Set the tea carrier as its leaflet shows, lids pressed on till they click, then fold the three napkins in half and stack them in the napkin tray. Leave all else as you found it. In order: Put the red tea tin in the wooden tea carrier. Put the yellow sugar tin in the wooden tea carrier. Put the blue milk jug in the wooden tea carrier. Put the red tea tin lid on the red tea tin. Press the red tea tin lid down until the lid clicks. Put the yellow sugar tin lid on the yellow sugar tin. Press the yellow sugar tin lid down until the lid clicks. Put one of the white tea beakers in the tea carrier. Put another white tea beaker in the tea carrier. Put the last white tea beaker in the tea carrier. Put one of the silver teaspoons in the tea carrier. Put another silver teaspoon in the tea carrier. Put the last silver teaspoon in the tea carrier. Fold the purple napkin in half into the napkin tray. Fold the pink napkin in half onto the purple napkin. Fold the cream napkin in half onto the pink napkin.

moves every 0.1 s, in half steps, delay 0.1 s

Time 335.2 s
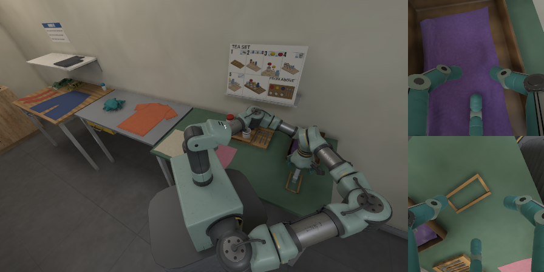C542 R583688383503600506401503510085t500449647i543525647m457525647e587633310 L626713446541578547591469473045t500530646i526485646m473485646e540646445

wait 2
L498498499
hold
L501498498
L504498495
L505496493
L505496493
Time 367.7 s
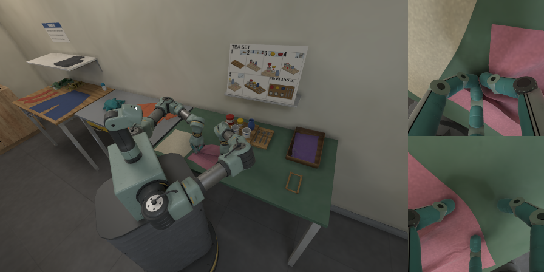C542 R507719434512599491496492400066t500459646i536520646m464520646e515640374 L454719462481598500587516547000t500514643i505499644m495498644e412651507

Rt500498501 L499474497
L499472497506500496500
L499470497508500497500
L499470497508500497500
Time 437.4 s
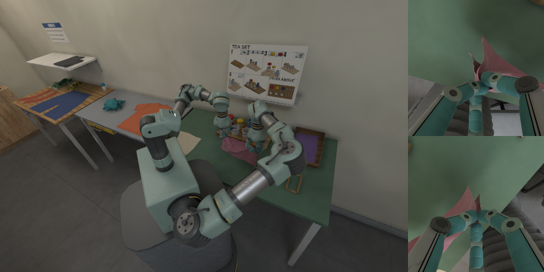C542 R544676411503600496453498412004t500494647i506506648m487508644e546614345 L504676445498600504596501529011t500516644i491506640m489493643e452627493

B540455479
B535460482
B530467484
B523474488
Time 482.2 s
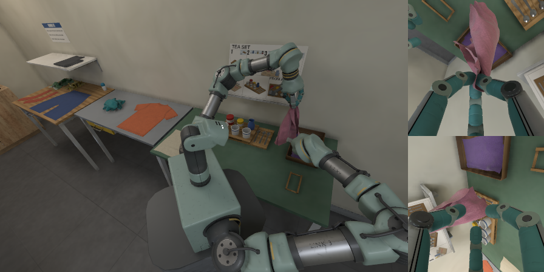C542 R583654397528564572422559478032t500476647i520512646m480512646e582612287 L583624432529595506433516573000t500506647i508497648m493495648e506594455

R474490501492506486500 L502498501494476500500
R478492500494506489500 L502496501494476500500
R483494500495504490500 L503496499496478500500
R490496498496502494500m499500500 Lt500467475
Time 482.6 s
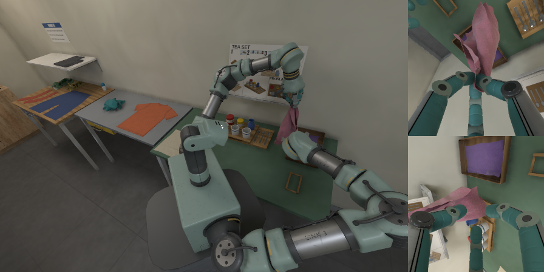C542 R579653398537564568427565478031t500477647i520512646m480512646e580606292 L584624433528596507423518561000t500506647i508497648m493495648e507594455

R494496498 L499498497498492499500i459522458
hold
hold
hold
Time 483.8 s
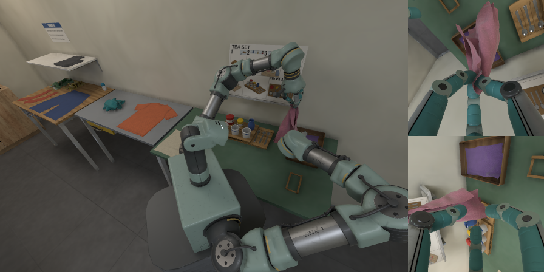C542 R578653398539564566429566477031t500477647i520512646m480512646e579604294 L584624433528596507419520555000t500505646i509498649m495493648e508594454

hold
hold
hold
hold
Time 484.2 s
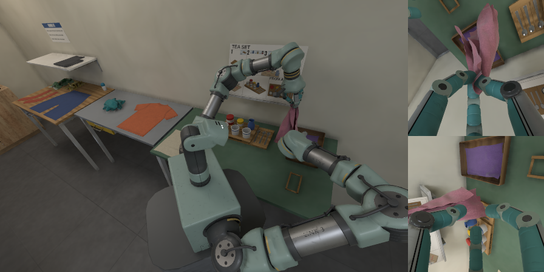C542 R578653398539564566429566477031t500477647i520512646m480512646e579604294 L584624433528596507419520555000t500504646i509499648m496493648e508594454

Lt500472478
Lt500478482i459512462m520528470
Lt500486488i471502476m507523484
Lt500490492i474499481m503522490
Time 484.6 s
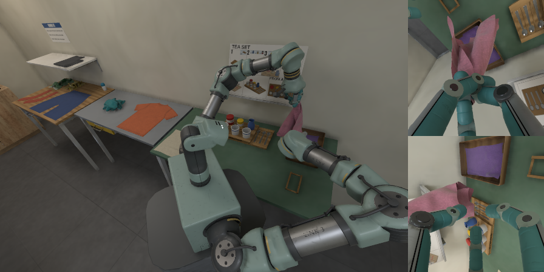C542 R578653398539564566429566477031t500477647i520512646m480512646e579604294 L584624433528596507419520556023t500486636i496518635m526495629e508594454

Li472500479m503522490
Lt500492494i471500477m503522489
Li470500476m503522488
hold
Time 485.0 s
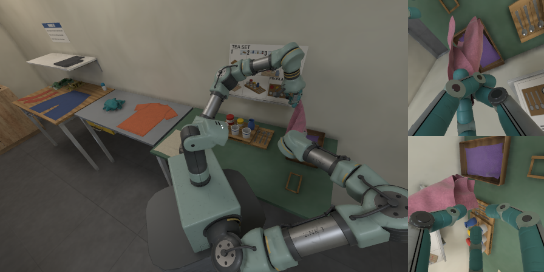C542 R578653398539564566429566477031t500477647i520512646m480512646e579604294 L584624433528596507419519556027t500483634i497519637m528497629e508594454

Lt500492493i471499477
hold
hold
hold
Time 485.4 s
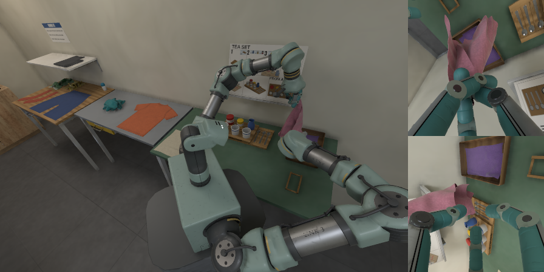C542 R578653398539564566429566477031t500477647i520512646m480512646e579604294 L584624433528596507419519556029t500482635i496520636m528498629e508594454

Lt500492492m501519490
hold
hold
Lt500492493i473498479
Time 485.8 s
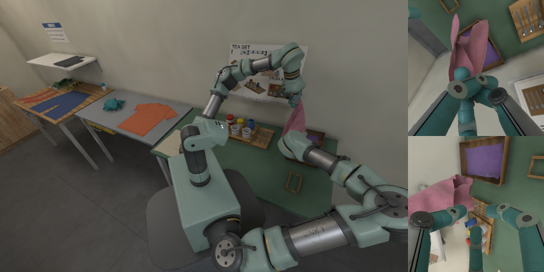C542 R578653398539564566429566477031t500477647i520512646m480512646e579604294 L584624433528596507419519556030t500482634i495521635m529499628e508594454

hold
Lt500494494
hold
hold
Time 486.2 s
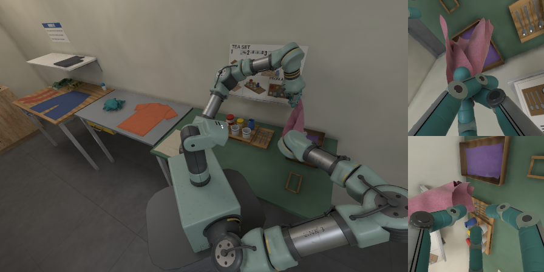C542 R578653398539564566429566477031t500477647i520512646m480512646e579604294 L584624433528596507419519556031t500481634i495521635m529499628e508594454

hold
hold
hold
hold
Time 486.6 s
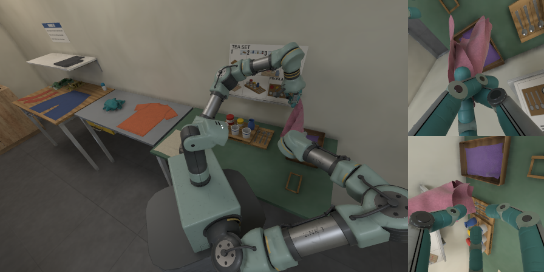C542 R578653398539564566429566477031t500477647i520512646m480512646e579604294 L584624433528596507419519556031t500481634i495521635m530500627e508594454

Lt500492493m500517491
hold
hold
Lt500494494
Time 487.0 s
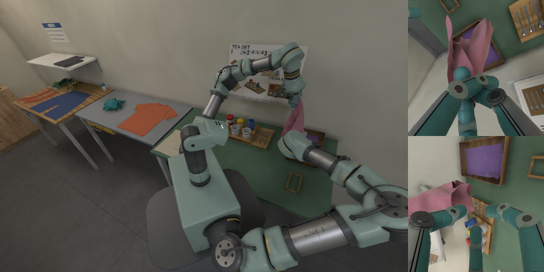C542 R578653398539564566429566477031t500477647i520512646m480512646e579604294 L584624433528596507419519556032t500480634i495521635m530500627e508594454

hold
hold
hold
hold
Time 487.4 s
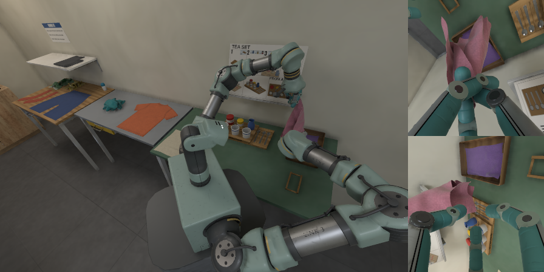C542 R578653398539564566429566477031t500477647i520512646m480512646e579604294 L584624433528596507419520556032t500480634i495521635m530500627e508594454

Lm500517492
hold
hold
Lt500493493
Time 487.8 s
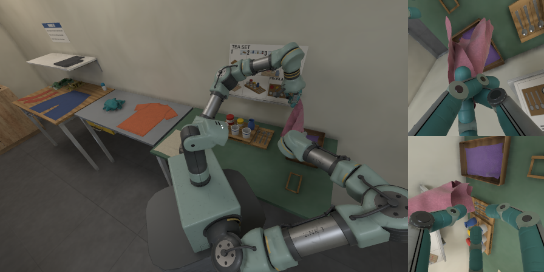C542 R578653398539564566429566477031t500477647i520512646m480512646e579604294 L584624433528596507419520556032t500481634i494522634m530501626e508594454

hold
hold
Lt500494495
hold
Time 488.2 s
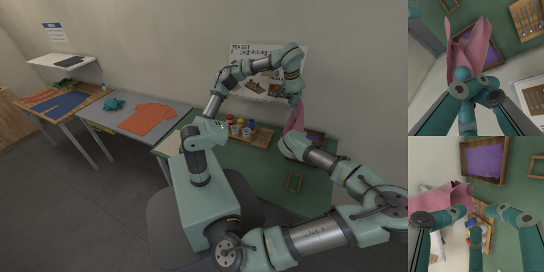C542 R578653398539564566429566477031t500477647i520512646m480512646e579604294 L584624433528596507419520556033t500480633i494522634m530501627e508594454

hold
Lt500494494
hold
hold
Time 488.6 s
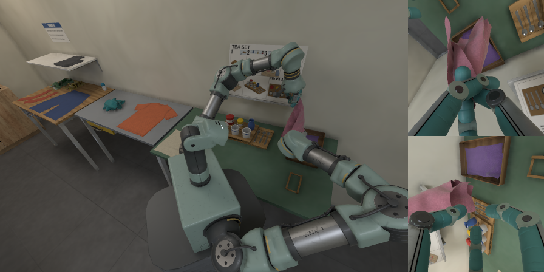C542 R578653398539564566429566477031t500477647i520512646m480512646e579604294 L584624433528596507419520556033t500480634i494522634m530501626e508594454

hold
hold
Lm499516493
hold
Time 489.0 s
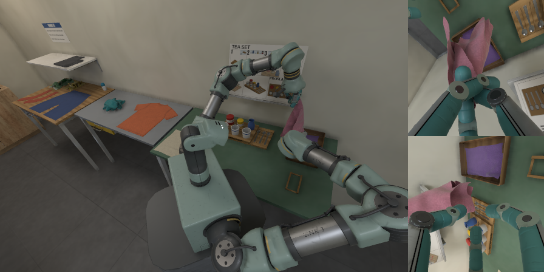C542 R578653398539564566429566477031t500477647i520512646m480512646e579604294 L584624433528596507419520556033t500481634i494522634m531501626e508594454

hold
hold
hold
hold
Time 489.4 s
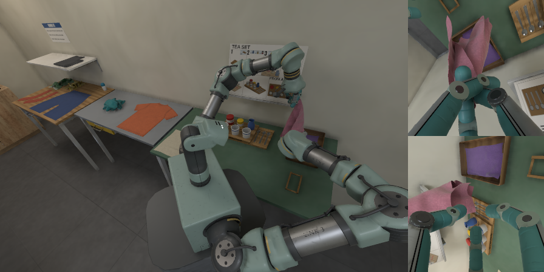C542 R578653398539564566429566477031t500477647i520512646m480512646e579604294 L584624433528596507419520556033t500481634i494522634m531502626e508594454

hold
hold
hold
hold
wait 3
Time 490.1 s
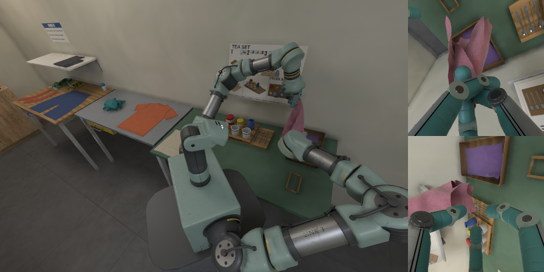C542 R578653398539564566429566477031t500477647i520512646m480512646e579604294 L584624433528596507419520556033t500481634i494522634m531502626e508594454

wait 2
R491492507501508492500t500499500
R483486515500514485500t500498500i502501500m499501500
R474480522501520477500
R471476525499522474500t500498500i502501500m498501500e452442580
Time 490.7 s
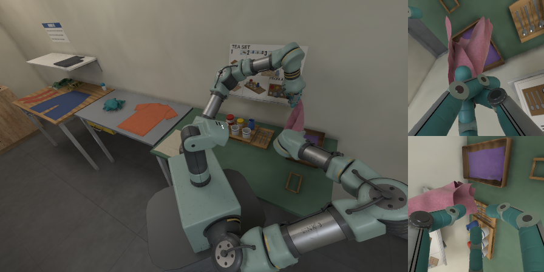C542 R577651400545562564431570481033t500475647i521512646m479512646e577602297 L584624433528596507419519556033t500481634i494522634m531502626e508594454

R470478527499524474500m498501500e443442585
R472476528499524474500t500498500i502501500m498501500
R473478526499524474500m498501500
R473476524499524474500t500498500i502501500m498501500
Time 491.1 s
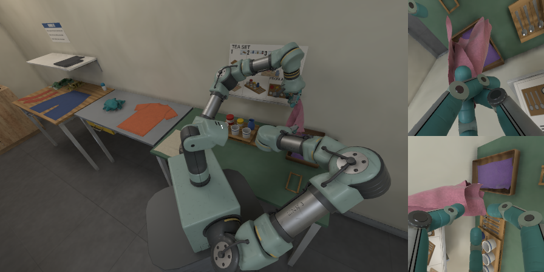C542 R573648404563554556441580489037t500473647i523513646m477513646e568592312 L584624433528596507419520556033t500481634i494522634m531502626e508594454

R473478524499522474500
R477480525499522474500
R491488522499518480500
R506496517499512487500
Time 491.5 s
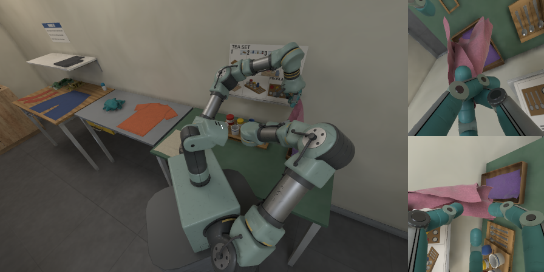C542 R569644409577544547452588496041t500472647i524514646m476514646e555585326 L584624433528596507419520556033t500481634i494522634m531502626e508594454

R523504513
R532508511
R533512509
R531510508t500502500i499500500m501499500
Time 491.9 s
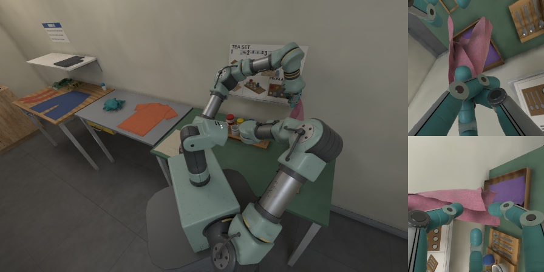C542 R573645412580541543456590498041t500472647i524514646m476514646e552585331 L584624433528596507419519556033t500481634i494522634m531502626e508594454

R527510508t500501500m501500500
R525508508
R525508508i499499500m501500500
R526508506t500501500i500499500m500499500
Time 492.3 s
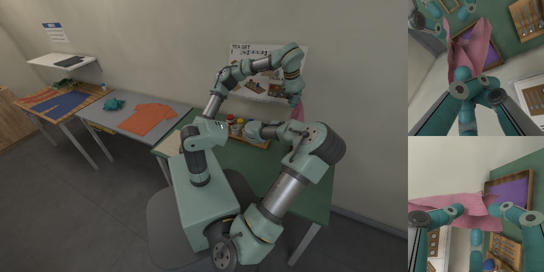C542 R578647414580541543456590497039t500473647i524514646m476514646e555588332 L584624433528596507419520556033t500481634i494522634m531502626e508594454

R524508505t500504499i496497499m504497499
R520506504t500501500i500500501m500499500
R512502503i500500501m501500500
Ri501501500
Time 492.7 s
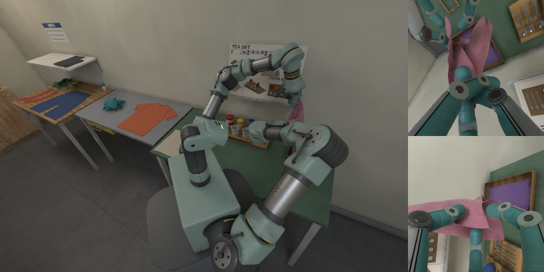C542 R583649415580541543456590498035t500475646i522513647m478512646e557591332 L584624433528596507419520556033t500481634i494522634m531502626e508594454

R501498498
hold
Rm499500500
hold
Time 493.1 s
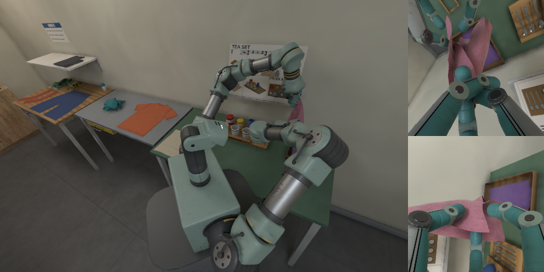C542 R583649415580541543456590497036t500474647i523513646m478513646e557592332 L584624433528596507419520556033t500481634i494522634m531502626e508594454

hold
hold
hold
hold
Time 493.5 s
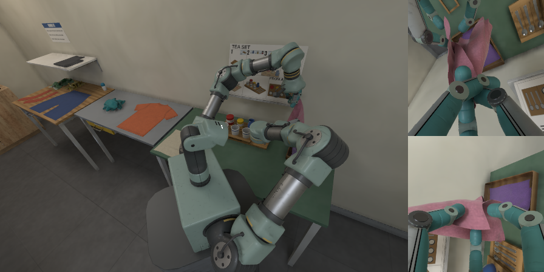C542 R583649415580541543456590498036t500474647i523513646m477513646e558592332 L584624433528596507419520556033t500481634i494522634m531502626e508594454

R499496497t500504500i497498500m503498500
R499494497t500505500m504498500
R501492496t500505500i496498500
R501492496t500505500i496498500m504498500
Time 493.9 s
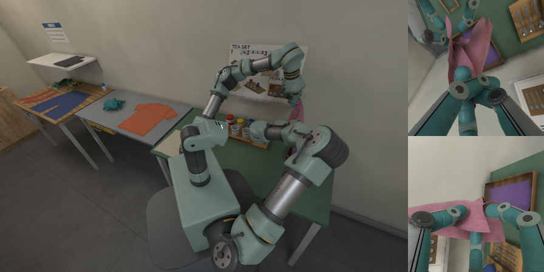C542 R583649415580541543456590497030t500478647i520512646m480511646e558592332 L584624433528596507419520556033t500481634i494522634m531502626e508594454

Rt500505500i496498500m504498500
Rt500505500i496498500m504498500
Rt500505500i496498500m504498500
Rt500505500i496498500m504498500
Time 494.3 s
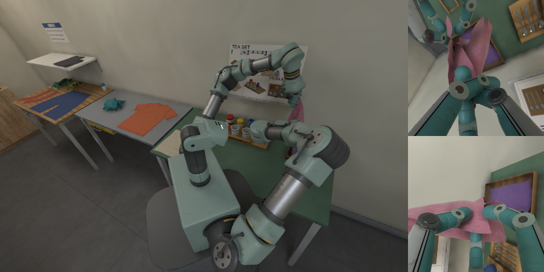C542 R584648415580541543456590497019t500484647i516509646m484509646e558591331 L584624433528596507419520556033t500481634i494522634m531502626e508594454

Rt500505500i496498500m504498500
Rt500505500i496498500m504498500
Rt500505500i496497500m504498500
Rt500505500i496497500m504497500
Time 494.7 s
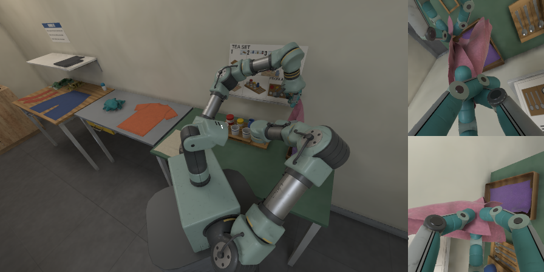C542 R584648415580541543456590498008t500490647i512507646m489507647e558591331 L584624433528596507419520556033t500481634i494522634m531502626e508594454

Rt500505500i496497500m504497500
Rt500506500i496498500m504497500
Rt500507499i495497500m505497499
Ri495497500m506496499
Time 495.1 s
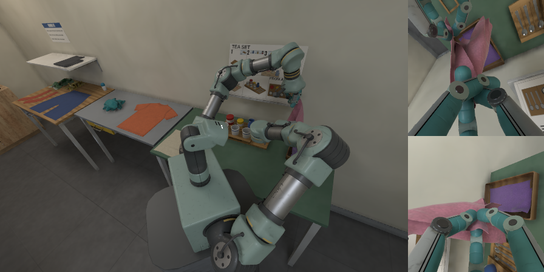C542 R584648415580541543456590498001t500494648i508505647m491506648e558591331 L584624433528596507419520556033t500481634i494522634m531502626e508594454

Rt500504498i494497499m503497498
Ri493496498
Rt500509496i492496495m509493495
Rt500513493i487493491m514490491
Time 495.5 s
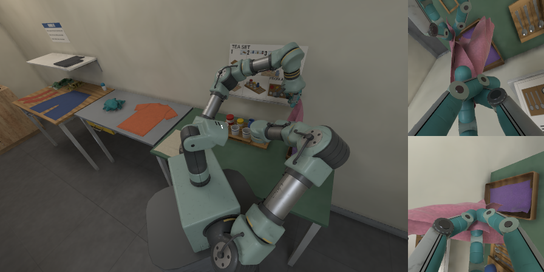C542 R584648415580541543456590498000t500495649i506504649m491507648e558591331 L584624433528596507419520556033t500481634i494522634m531502626e508594454

Rt500516491i483490488m518488488
Rt500516491
hold
hold
